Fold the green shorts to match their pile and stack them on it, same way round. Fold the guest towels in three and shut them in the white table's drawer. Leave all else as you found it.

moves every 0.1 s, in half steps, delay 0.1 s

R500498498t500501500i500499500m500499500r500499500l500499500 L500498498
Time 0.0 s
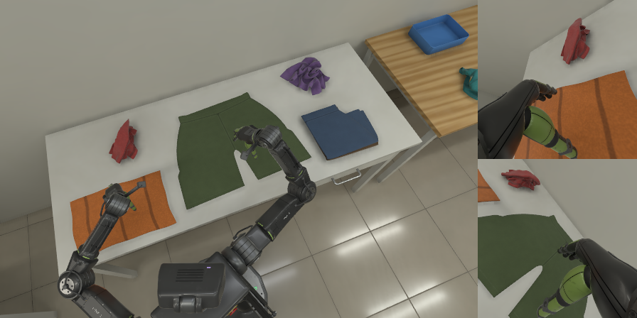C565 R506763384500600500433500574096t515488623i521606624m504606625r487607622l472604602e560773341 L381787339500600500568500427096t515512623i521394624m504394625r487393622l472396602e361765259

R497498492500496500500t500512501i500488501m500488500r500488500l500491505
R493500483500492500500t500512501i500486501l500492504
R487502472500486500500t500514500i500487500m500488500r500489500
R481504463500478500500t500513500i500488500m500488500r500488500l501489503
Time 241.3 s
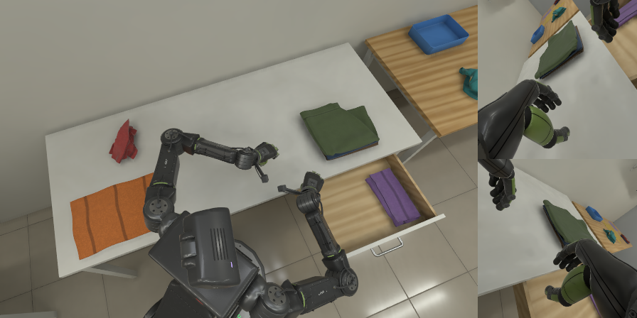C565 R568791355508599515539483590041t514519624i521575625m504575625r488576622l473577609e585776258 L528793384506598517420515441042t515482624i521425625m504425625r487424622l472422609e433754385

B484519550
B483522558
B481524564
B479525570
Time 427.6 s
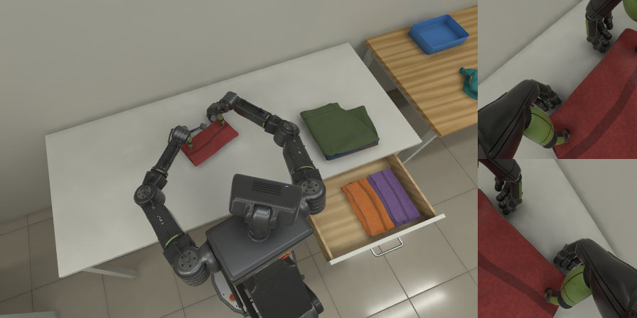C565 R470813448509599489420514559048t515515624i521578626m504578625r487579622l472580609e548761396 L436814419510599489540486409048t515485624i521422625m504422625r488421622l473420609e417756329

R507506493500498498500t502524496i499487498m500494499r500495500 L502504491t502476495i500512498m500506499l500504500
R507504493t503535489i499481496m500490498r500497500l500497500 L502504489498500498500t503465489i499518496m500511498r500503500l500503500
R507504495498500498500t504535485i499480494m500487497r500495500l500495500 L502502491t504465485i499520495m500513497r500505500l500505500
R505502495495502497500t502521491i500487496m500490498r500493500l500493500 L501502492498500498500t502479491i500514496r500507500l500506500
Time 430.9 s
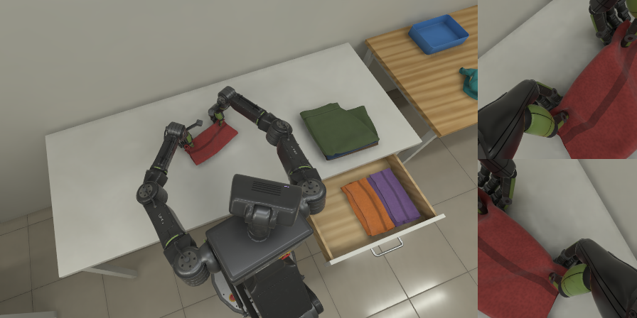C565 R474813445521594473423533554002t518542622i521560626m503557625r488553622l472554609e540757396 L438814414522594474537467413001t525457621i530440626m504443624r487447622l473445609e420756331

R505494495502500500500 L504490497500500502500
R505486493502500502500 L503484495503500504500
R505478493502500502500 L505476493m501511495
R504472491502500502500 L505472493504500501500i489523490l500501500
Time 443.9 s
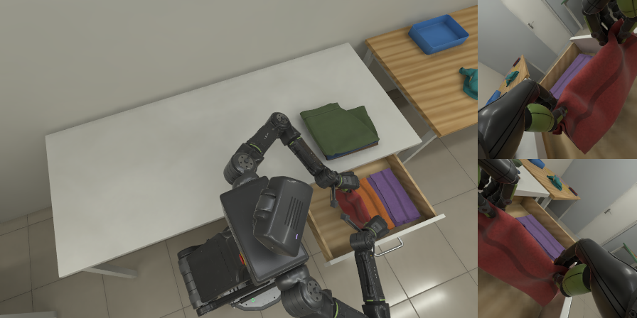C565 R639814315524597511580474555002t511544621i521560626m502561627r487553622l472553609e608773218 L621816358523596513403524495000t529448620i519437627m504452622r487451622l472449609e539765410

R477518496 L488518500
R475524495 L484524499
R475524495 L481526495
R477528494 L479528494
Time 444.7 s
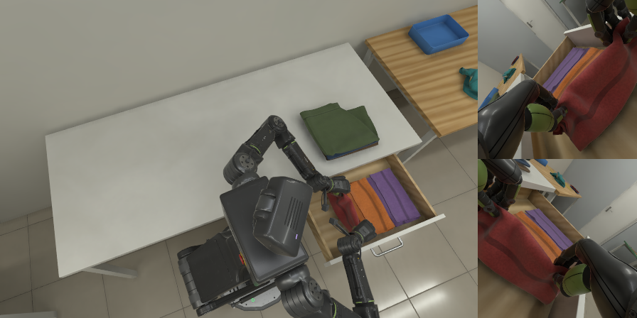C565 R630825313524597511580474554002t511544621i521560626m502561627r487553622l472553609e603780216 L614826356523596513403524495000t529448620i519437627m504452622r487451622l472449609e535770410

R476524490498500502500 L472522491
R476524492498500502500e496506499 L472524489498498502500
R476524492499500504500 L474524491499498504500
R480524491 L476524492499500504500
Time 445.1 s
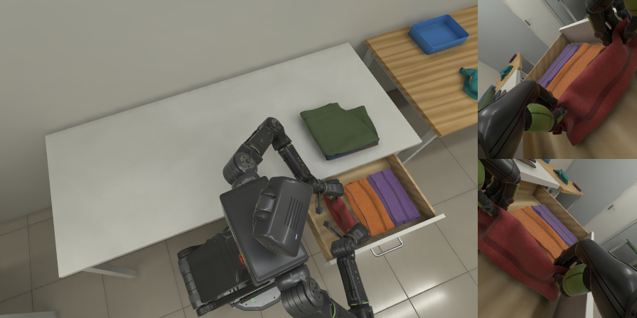C565 R625830311522597510580476555002t511544621i521560626m502561627r487553622l472553609e601781215 L609832354521597512403522494000t529448620i519438627m504452622r487451622l472449609e532774410

R480524493499500504500 L478522492
R485518497 L482518493498500502500
R489512498498500502500 L489512496
L494506499500500502500
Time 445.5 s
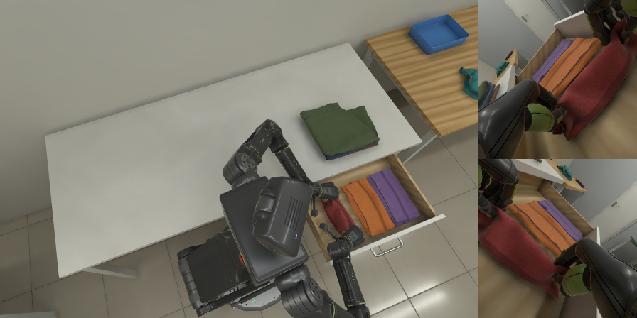C565 R622835310519598510581479555002t511544621i521560626m502561627r487553622l472553609e599783215 L604837353519598511402520494000t529448620i519438627m504452622r487451622l472449609e530776409

R498500498
hold
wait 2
L498500498
R498502498 L498502498
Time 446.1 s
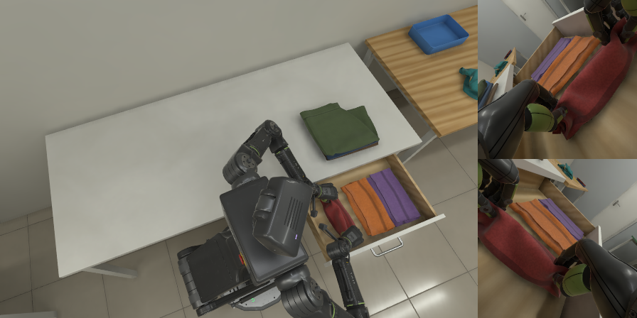C565 R621836309519598509581479555002t511544621i521560626m502561627r487553622l472553609e599783215 L604838353518598512402519494000t529448620i519438627m504452622r487451622l472449609e530777409

R496504499 L496504499
R496506499 L496506499500500502500
R494508499500500502500 L496508499
R494508499 L496508499498500502500
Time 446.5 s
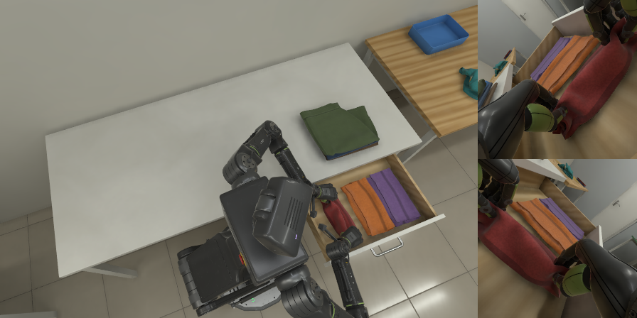C565 R621838309519598509581479555002t511544621i521560626m502561627r487553622l472553609e598784215 L603839352517598512402518494000t529448620i519438627m504452622r487451622l472449609e530777408

R494508499 L494508499
R493508497498500500500 L494508499
R493510497498500502500 L493510497
R496510499 L493510497500500502500
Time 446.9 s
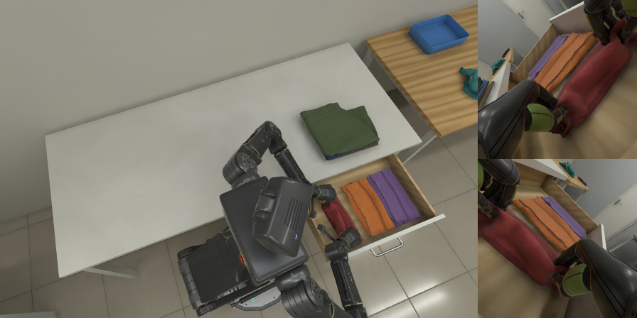C565 R620840309518598509581480555002t511544621i521560626m502561627r487553622l472553609e598785215 L602841352516598511402517494000t529448620i519438627m504452622r487451622l472449609e529778408

R496508499 L493510497
R496506499 L494508499
R496506499 L496506499e504498499
R498496500 L500498500
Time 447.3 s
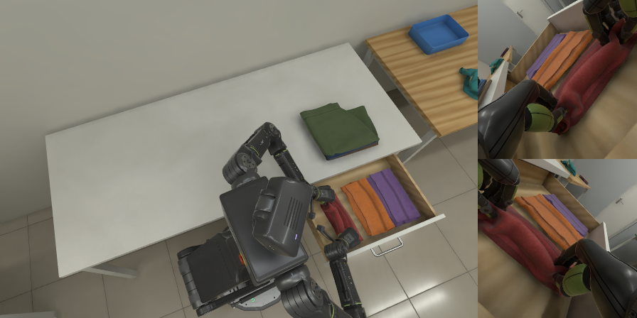C565 R619842309517598509581481555002t511544621i521560626m502561627r487553622l472553609e597785215 L601843351516598511402516494000t529448620i519438627m504452622r487451622l472449609e529779407

R500494500
hold
hold
hold
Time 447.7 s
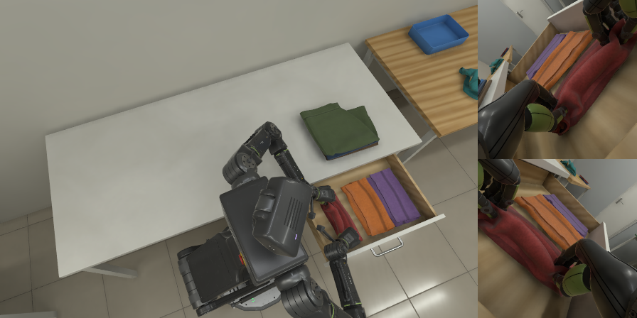C565 R619842309517598509581481555002t511544621i521560626m502561627r487553622l472553609e597785215 L601843351516598511401516494000t529448620i519438627m504452622r487451622l472449609e530779408

hold
L498500502e494506499
R498496498 L498498502
R496492499 L496496501
R494490499 L494492501
R493490497 L492490499500500498500
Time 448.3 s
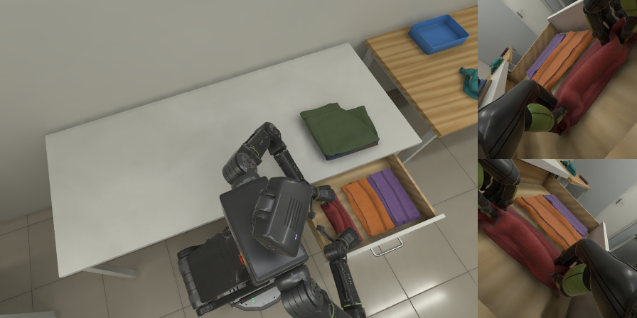C565 R619841309517598509581481555002t511544621i521560626m502561627r487553622l472553609e597785214 L601843351515598511401516494000t529448620i519438627m504452622r487451622l472449609e529779408

R491490498500500498500 L489490498
R489490496 L489490498502500498500
R487492496502500498500 L489492496502500498500
R489496496 L489496496
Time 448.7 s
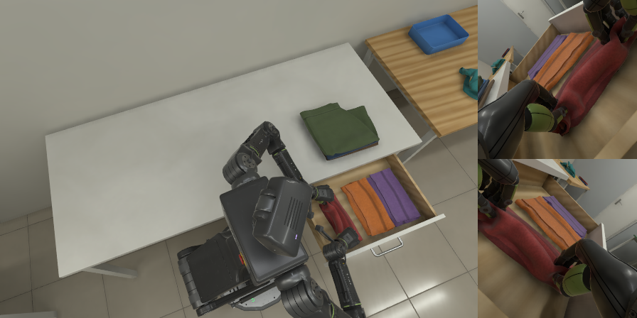C565 R617839308517598509581481555002t511544621i521560626m502561627r487553622l472553609e597785214 L600841351517598511402517494000t529448620i519438627m504452622r487451622l472449609e527779408

R487498496500502498500 L487498496500500498500
R487498494 L487498494
R487498496500500498500 L487498494502500498500
R489498496 L487498496
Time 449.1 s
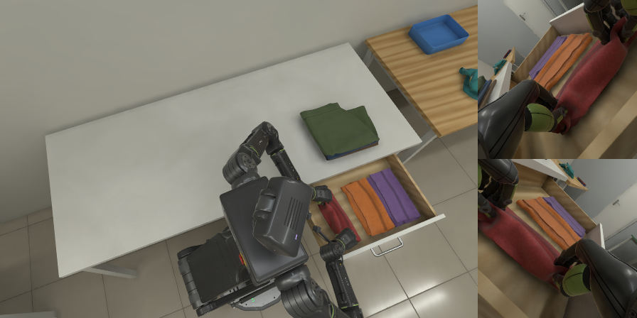C565 R615839307519598509581479555002t511544621i521560626m502561627r487553622l472553609e596786213 L597841351518598511402519494000t529448620i519438627m504452622r487451622l472449609e526780408

R487498496 L487498496
R489498496 L489498498
R491500496502500498500 L493500497
L496500499
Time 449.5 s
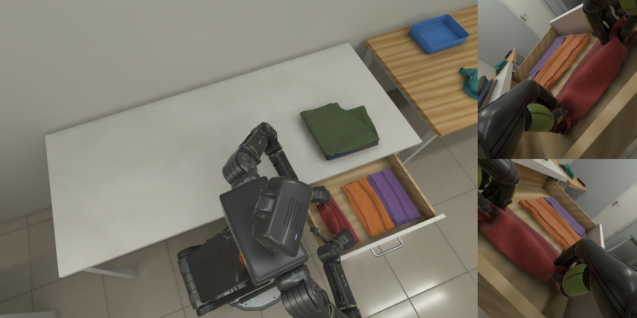C565 R613839307519598509581479555002t511544621i521560626m502561627r487553622l472553609e595787213 L595841350519598512402519494000t529448620i519438627m504452622r487451622l472449609e525781408

R498498500500500500500 L498498498500500498500
hold
hold
hold
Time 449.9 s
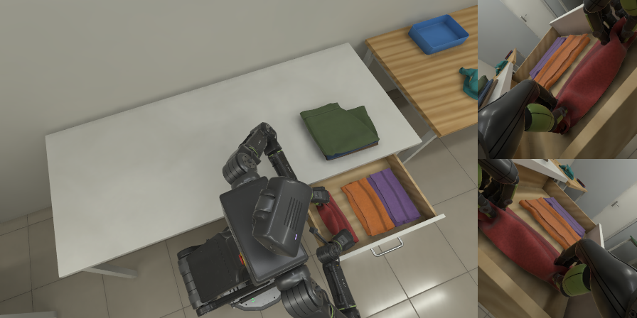C565 R612839307520598509581478555002t511544621i521560626m502561627r487553622l472553609e594787212 L595841350519597512402520494000t529448620i519438627m504452622r487451622l472449609e524781408

R498492498 L498492500
R498486498 L498486498500500502500
R500480500500500502500 L498478498
R498474500499500504500 L498474498499500504500
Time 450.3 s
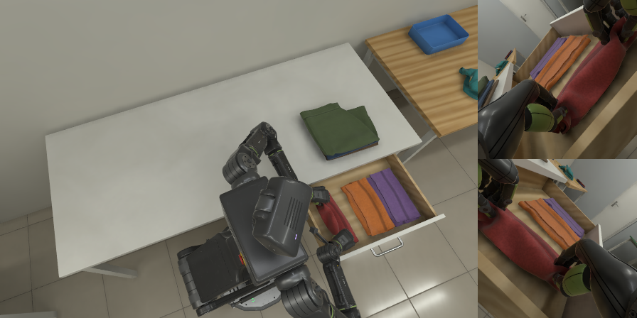C565 R612837306520598509581479555002t511544621i521560626m502561627r487553622l472553609e595786212 L595839349518598512402519494000t529448620i519438627m504452622r487451622l472449609e525780409

R498468498499500504500 L498468500499500504500e512482508
R498466498499500504500 L498466498499500504500e514480508
R498466500499500504500 L496466499499498504500
R498466500499500504500 L498466498499498504500
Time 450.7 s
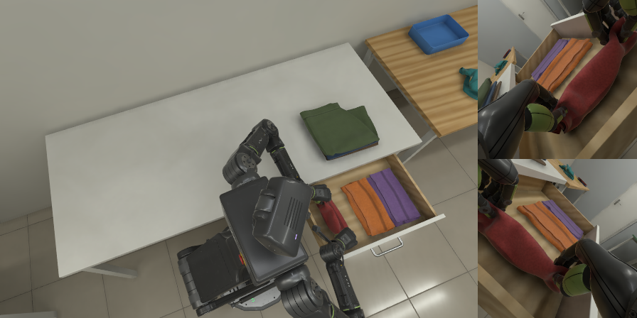C565 R612831306516598509581482555002t511544621i521560626m502561627r487553622l472553609e596784212 L594833349515598511401516494000t529448620i519438627m504452622r487451622l472449609e527777410

R498466498499500504500 L498466498499500504500
R498466498497500505500e517482503 L498464498499500504500
R498466498497500505500e517482505 L496464499499500506500
R498466500499500504500e515484503 L496466499499500506500
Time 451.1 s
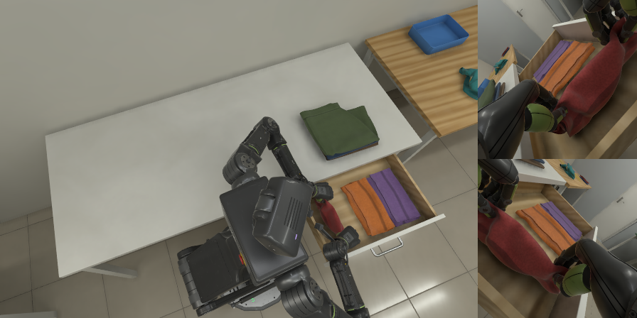C565 R612824306513599507582485555002t511544621i521559626m502561627r487553622l472553609e599781212 L594826349512599510401513493000t529448620i519438627m504452622r487451622l472449609e528774411

R496468499499500504500 L496468499499500504500
R496470499499500504500 L496470499498500502500
R496474499 L496476499498500502500
R496482501498500502500 L498482500498500502500
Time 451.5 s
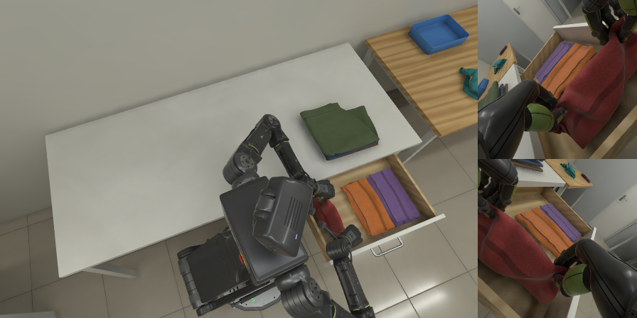C565 R611818306510599507582488556002t511544621i521559626m502561627r487553622l472553609e602779213 L593819349509599509401510493000t529448620i519438627m504453622r487451622l472449609e530771412

R498490500
hold
hold
hold
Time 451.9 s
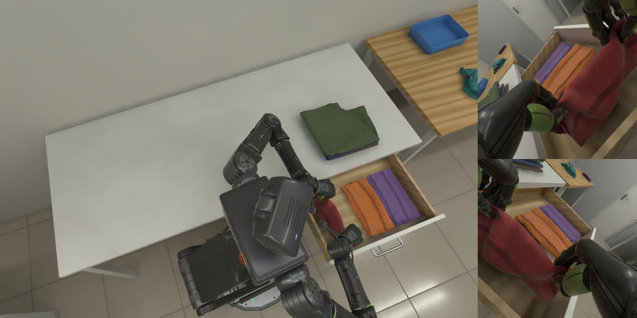C565 R611817306509599506582489556002t511544621i521559626m502561627r487553622l472553609e602778214 L593818349508599508401509493000t529448620i519438627m504453622r487451622l472449609e530770412

hold
hold
hold
hold
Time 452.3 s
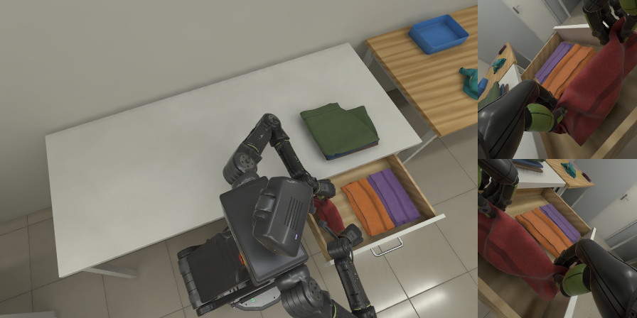C565 R611817306509599506582489556002t511544621i521559626m502561627r487553622l472553609e602778214 L593818349508599508401509493000t529448620i519438627m504453622r487451622l472449609e530770412

hold
hold
hold
R498502500500500502500 L500502500500500502500
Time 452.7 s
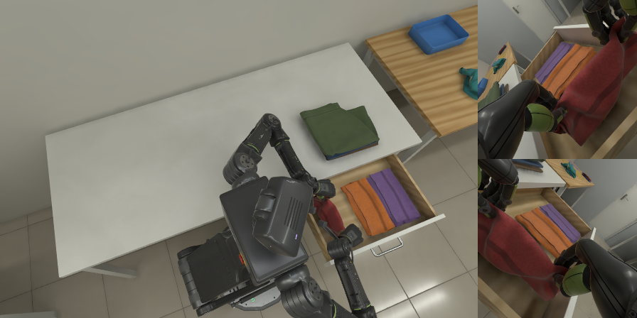C565 R611817306509599506582489556002t511544621i521559626m502561627r487553622l472553609e602778214 L593818349508599508401509493000t529448620i519438627m504453622r487451622l472449609e530770412

R500508500499500504500 L500508500499498504500
R500514500497500507500 L502514500497498507500
R500518500497500507500 L502518500498500509500
R502520500498500509500 L504520501496500509500
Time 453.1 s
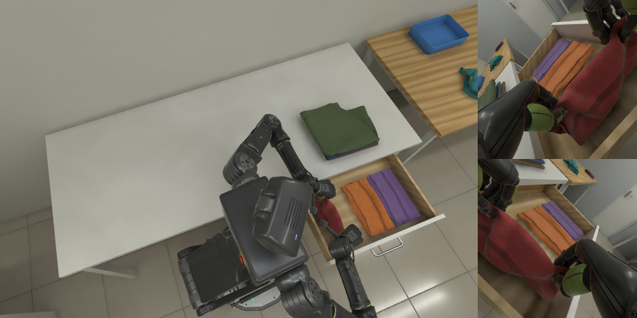C565 R611819306505600505583493556002t511544621i521559626m502561627r487552622l472553609e602778214 L593821349504600507400505493000t529448620i519438627m504453622r487451622l472449609e531770412

R504520501498500509500 L507520503496498509500
R509520502496500509500 L511520504496498509500
R513520506496500511500 L515520505498500509500e512494498
R518518507498500511500 L518518507498500509500
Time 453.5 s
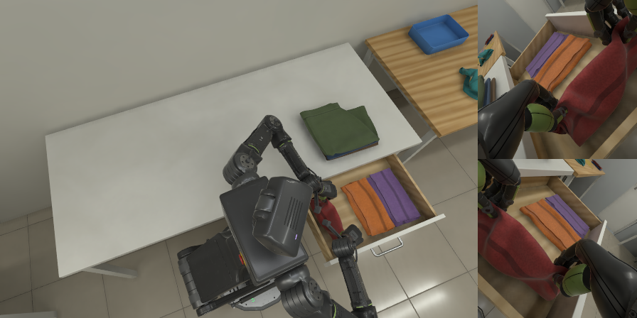C565 R612824306499600502583500556002t511543621i521559626m502561627r487552622l472553609e602778214 L595826349497600505400498492000t529448620i519438627m504453622r487451622l472449609e531771411

R518518507498500509500i499474488 L518516509498500509500
R517518505497500507500 L518518507496500509500
R517518505498500509500 L518518507496498509500
R518518507498500509500 L518518507498498509500
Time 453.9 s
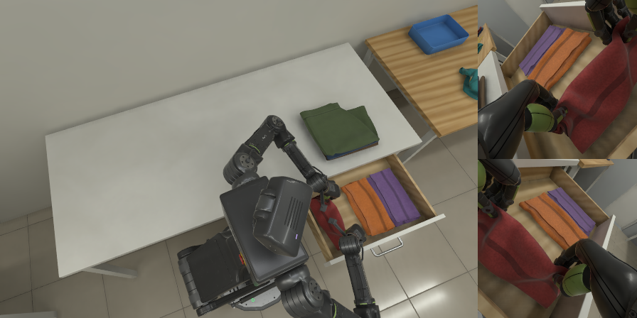C565 R616829308492600500582507556002t511543621i520559626m502561627r487552622l472553609e603778216 L599830351490599502401490492000t529449620i519438627m504453622r487451622l472449609e534770410

R518516507498500509500 L518516507498500509500
R517516505498500509500 L518516507497500507500
R517518505498500509500 L516518509497500507500
R517518505496500509500t509534480 L516520507496500509500
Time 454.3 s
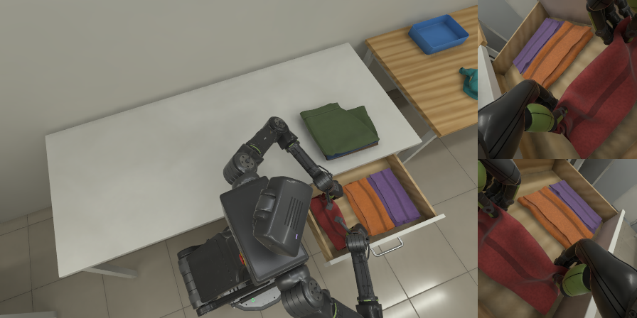C565 R620833309485599498582514556002t511543622i520559626m502561627r487552622l472553609e604778218 L603834352484599500402484492000t529449620i519438627m504453622r487451622l472449609e537771409

R517518505496500509500 L516518507496498511500
R515518505496500509500i499474488 L516516507498498509500
R513516506498500509500r500498500 L513516506498500509500
R511512504497500507500 L509512504497500507500
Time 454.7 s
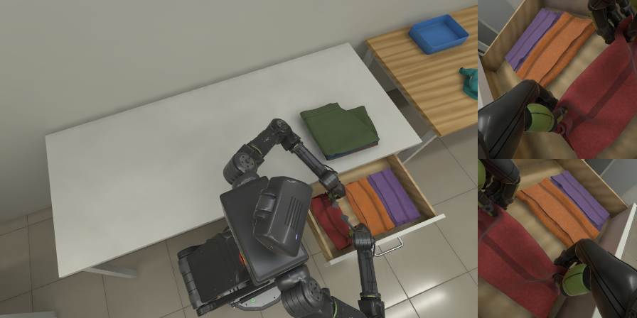C565 R624837310478597495580521556002t511543622i521559626m502561627r487552622l472553609e605779221 L606838354477597498403477492000t529449620i519438627m504453622r487451622l472449609e539771407

R508508501499500504500 L505508503497500505500
hold
L500500500
R498498500
